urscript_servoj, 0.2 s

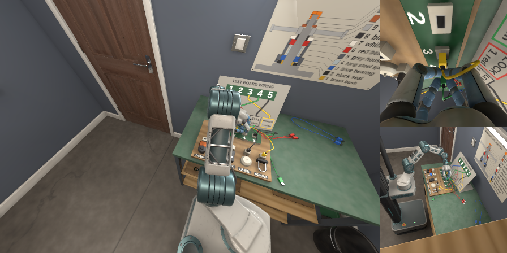R joints -62 49 42 88 54 45 17, 564 31 78, 0 -58 -82, 70 -58 42, 17, tips 0 -16 156, 13 0 154, 0 20 157, -21 0 157. Torso joints 561. Base. Head 20 52. Camera 11 188 706, 58 21 -79, 33 -94 0
servoj([-1.0835, 0.8592, 0.7246, 1.5291, 0.9342, 0.7913, 0.3046])
rq_move(228)
set_thumb([0.000, -0.016, 0.156])
set_index([0.013, 0.000, 0.154])
set_middle([0.000, 0.020, 0.157])
set_ring([-0.021, 0.000, 0.157])
set_torso([0.561])
set_base([0.000, 0.000, 0.0000])
set_head([0.3407, 0.9085])

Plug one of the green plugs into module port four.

servoj([-1.0888, 0.8683, 0.7348, 1.5363, 0.9161, 0.7787, 0.3246])
rq_move(251)
set_thumb([0.000, -0.017, 0.156])
set_index([0.014, 0.000, 0.154])
set_middle([0.000, 0.014, 0.154])
set_ring([-0.014, 0.000, 0.154])
set_base([0.000, 0.000, 0.0004])
